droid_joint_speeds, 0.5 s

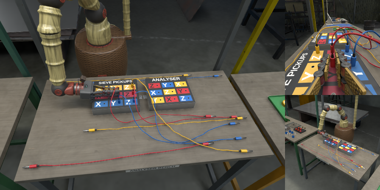R joints 21 33 40 93 68 86 14, 493 98 81, 0 99 -17, 100 0 0, 13. Torso joints 187. Base. Camera 1169 144 809, -66 10 -75, 11 99 3

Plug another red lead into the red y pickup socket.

[0.01, -0.01, 0.00, 0.01, 0.00, 0.05, -0.01, 0.82, 0.001, 0.000, 0.000, 0.000]
